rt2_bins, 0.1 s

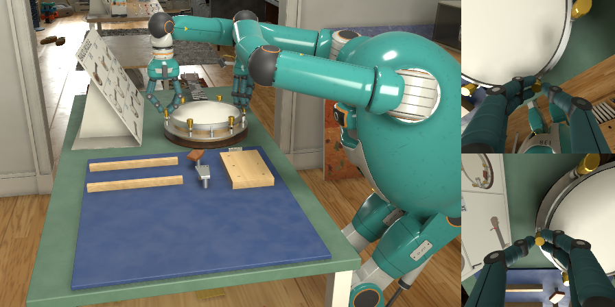R 647 -138 88, 0 1 -100, -99 -13 -1, 8, tips 0 -13 145, 12 11 146, -12 12 146. L 412 -160 87, 0 0 -100, -52 -85 0, 7, tips 0 13 145, 12 -11 146, -12 -12 146. Base. Camera 601 1279 568, -9 -91 -41, -99 10 0

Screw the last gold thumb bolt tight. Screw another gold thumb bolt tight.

0 128 128 128 128 128 86 255 128 128 128 128 128 128 128 128 128 128 128 128 128 128 86 255 128 128 128 128 128 128 128 128 128 128 128 128
